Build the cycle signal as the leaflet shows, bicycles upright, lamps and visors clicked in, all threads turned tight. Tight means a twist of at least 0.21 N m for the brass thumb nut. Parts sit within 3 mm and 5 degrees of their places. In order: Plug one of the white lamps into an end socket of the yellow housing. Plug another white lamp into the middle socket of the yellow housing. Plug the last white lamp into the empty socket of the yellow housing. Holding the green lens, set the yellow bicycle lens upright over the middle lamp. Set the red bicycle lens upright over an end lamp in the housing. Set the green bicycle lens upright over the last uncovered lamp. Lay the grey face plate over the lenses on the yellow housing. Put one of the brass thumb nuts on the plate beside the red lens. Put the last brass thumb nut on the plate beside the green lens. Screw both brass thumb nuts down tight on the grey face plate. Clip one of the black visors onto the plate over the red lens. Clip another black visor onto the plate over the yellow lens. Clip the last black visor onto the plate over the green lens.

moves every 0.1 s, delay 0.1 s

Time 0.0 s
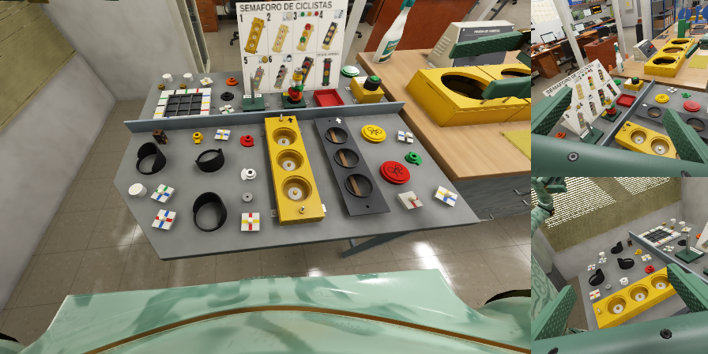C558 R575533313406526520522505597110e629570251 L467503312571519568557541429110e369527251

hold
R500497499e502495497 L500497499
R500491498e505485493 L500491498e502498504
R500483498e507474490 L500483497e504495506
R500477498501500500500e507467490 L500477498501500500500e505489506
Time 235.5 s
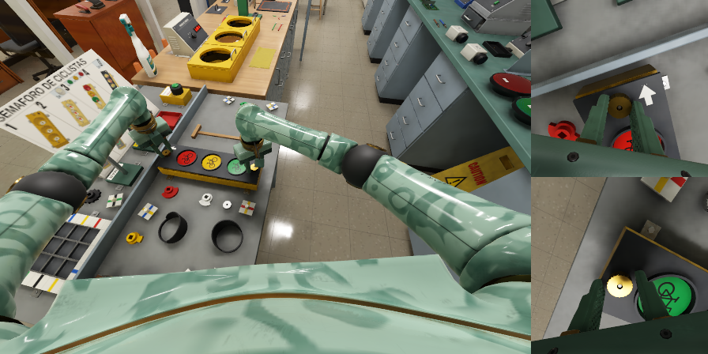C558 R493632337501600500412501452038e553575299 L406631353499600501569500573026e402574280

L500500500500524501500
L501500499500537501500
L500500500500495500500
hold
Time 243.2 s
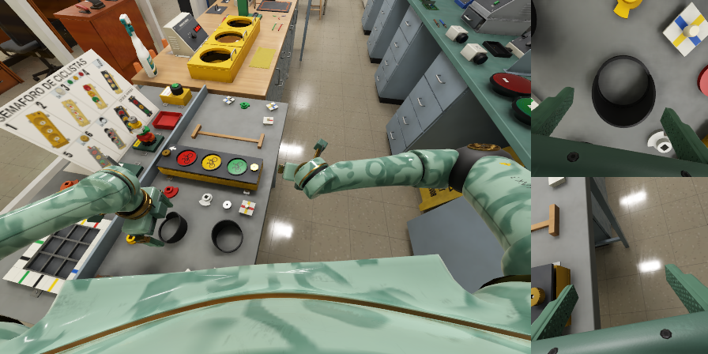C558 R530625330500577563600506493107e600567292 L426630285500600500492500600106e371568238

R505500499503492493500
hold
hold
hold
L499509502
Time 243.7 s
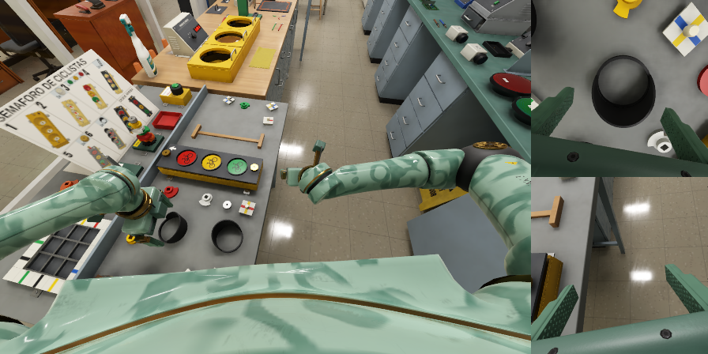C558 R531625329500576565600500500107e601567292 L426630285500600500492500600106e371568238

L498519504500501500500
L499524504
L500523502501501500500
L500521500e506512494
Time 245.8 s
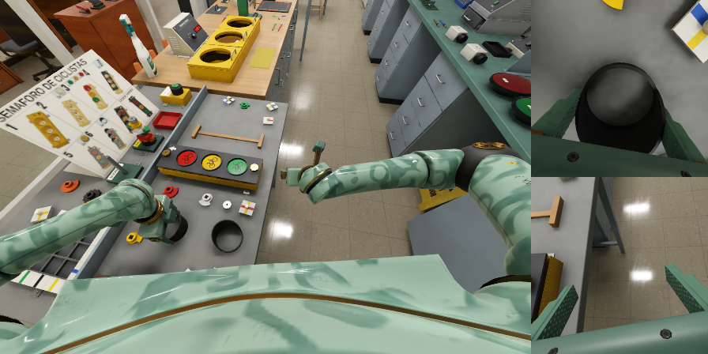C558 R531625329500576565600500500107e601567292 L426643287500600500492500600087e374574237

L497477517500480500500
L496482525499470500500
L496484530499465500500
L496484531500463500500
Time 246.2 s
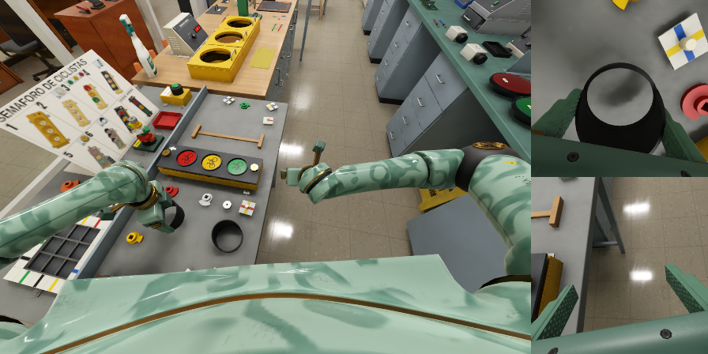C558 R531625329500576565600500500107e601567292 L424635296500600500455500589087e375573243

L496484531500463500500
L496484530500463500500
L496485530501463500500
L495486531501463501500
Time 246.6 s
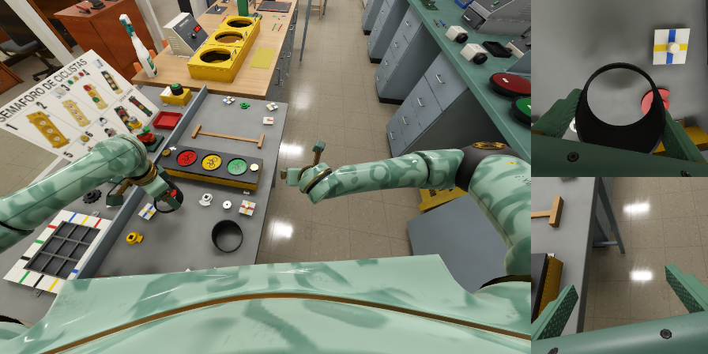C558 R531625329500576565600500500107e601567292 L422628309500600500415500553087e378572252

L496487531500463500500
L496487532500463500500e511499522
L497489532500463500500
L498491532500463500500
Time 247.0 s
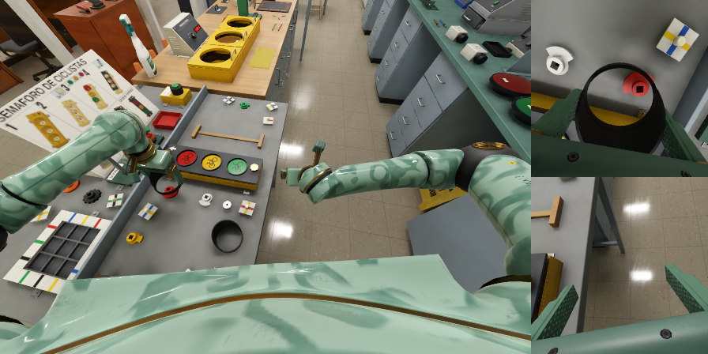C558 R531625329500576565600500500107e601567292 L420623322500600500400500501087e382571261

L498493533501463500500
L498495533501463501500
L498496534501463501500
L499498534500463500500
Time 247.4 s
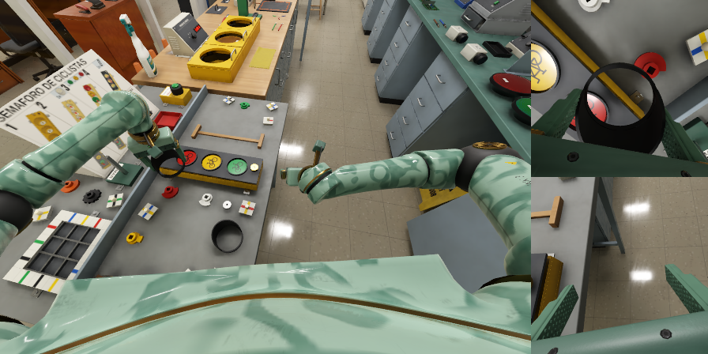C558 R531625329500576565600500500107e601567292 L419621337500600500414500449087e389569271

L499499534501464500500
L499500532501466500500
L498500525501473500500
L499499517501480500500
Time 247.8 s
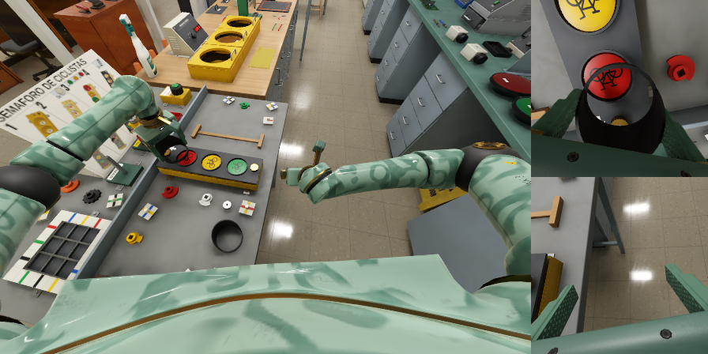C558 R531625329500576565600500500107e601567292 L419621350501600500448500415087e397567280

L499499509501490501500
hold
L500500500500500500500
hold
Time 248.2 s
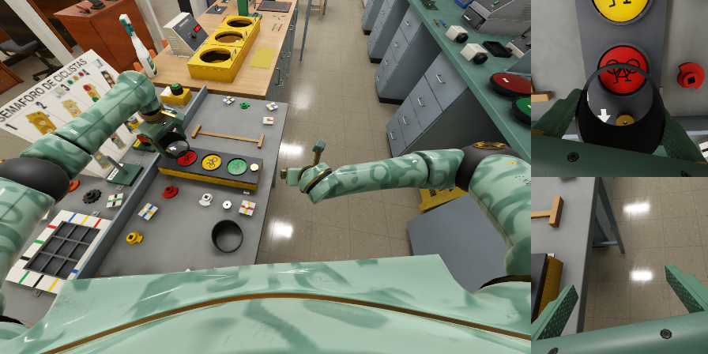C558 R531625329500576565600500500107e601567292 L419621352500600500456500410087e399566282

hold
L508506495
L515513492500499500500
L514517493
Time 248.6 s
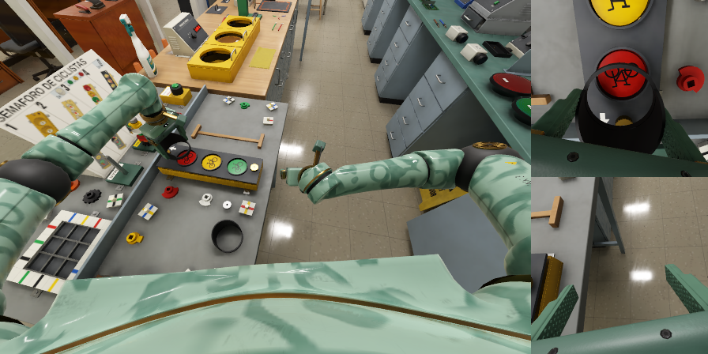C558 R531625329500576565600500500107e601567292 L422624351500600500456500410087e399568282

L509517496
L504515498
L502514498
L500512499
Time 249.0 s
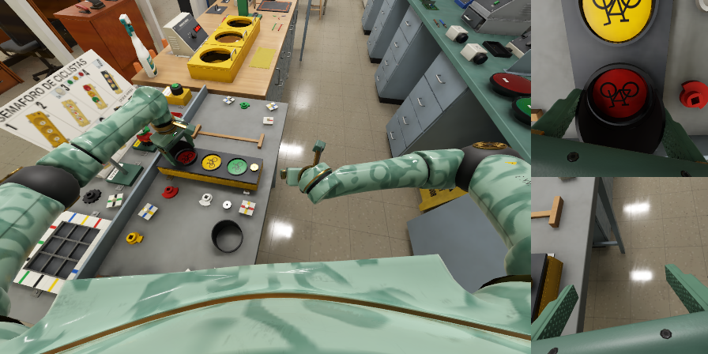C558 R531625329500576565600500500107e601567292 L424630350501600500456500410087e401571281

L499510499
L499511499
L499510499500500499500
hold
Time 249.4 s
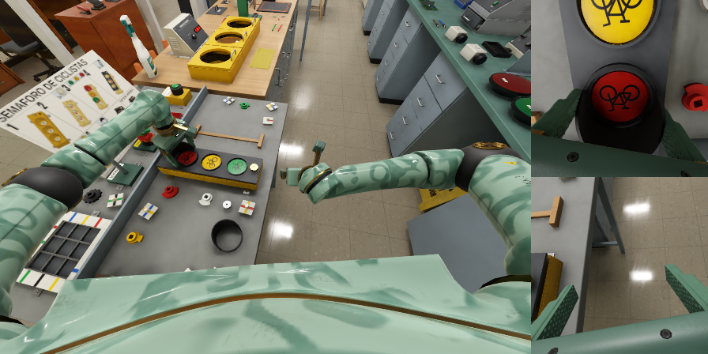C558 R531625330500576565600500500107e601567292 L424631350500600501456501410087e401572282

hold
L499513499
L499515499
hold
hold
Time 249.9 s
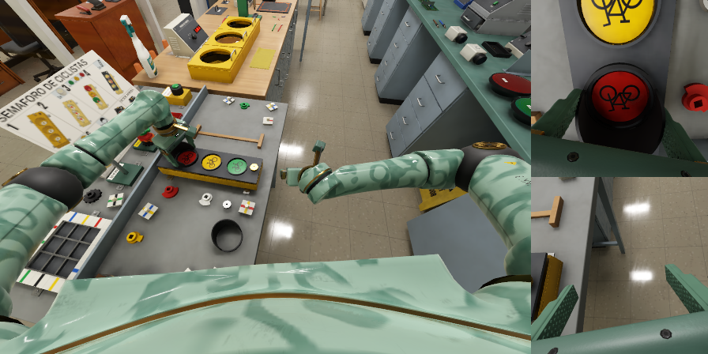C558 R531625330500576566600500500107e601567293 L424631351500600501456501410087e401572282

L499517499
L499519499
hold
hold
